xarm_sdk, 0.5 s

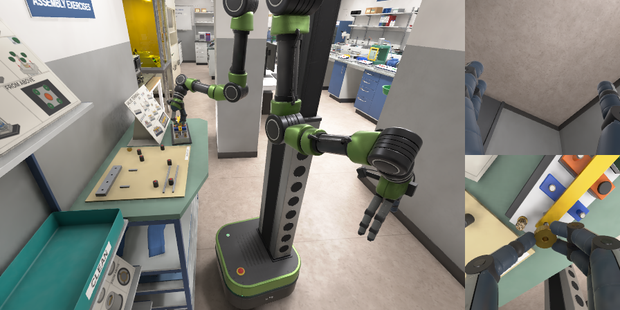R 375 -436 121, 0 0 -100, -74 -68 0, 15, tips 0 -16 145, 12 17 146, -12 17 146. L -59 576 210, -4 6 -100, -95 -33 2, 126, tips 0 75 145, 12 -74 147, -12 -74 147. Base. Camera 447 871 649, -26 -82 -51, -96 29 2
right.set_servo_cartesian([375.5, -435.9, 120.7, -179.9, -0.2, -47.5])
right.set_gripper_position(103)
right.move_thumb(0.0, -15.6, 144.5)
right.move_index(11.5, 16.7, 146.1)
right.move_middle(-11.5, 16.8, 146.2)
left.set_servo_cartesian([-59.5, 575.8, 209.6, 178.8, 4.0, -71.1])
left.set_gripper_position(850)
left.move_thumb(0.0, 75.2, 145.4)
left.move_index(11.5, -74.1, 146.5)
left.move_middle(-11.5, -74.1, 146.5)
base.move(0.0, 0.0, 0.0)

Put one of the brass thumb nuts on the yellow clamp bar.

right.set_servo_cartesian([373.6, -438.8, 117.7, -179.8, -0.3, -46.9])
right.set_gripper_position(5)
right.move_thumb(0.0, -4.5, 140.5)
right.move_index(11.5, 6.9, 142.4)
right.move_middle(-11.5, 7.8, 143.3)
left.set_servo_cartesian([-59.4, 575.9, 209.6, 178.8, 4.0, -71.1])
base.move(0.0, -0.1, 0.0)
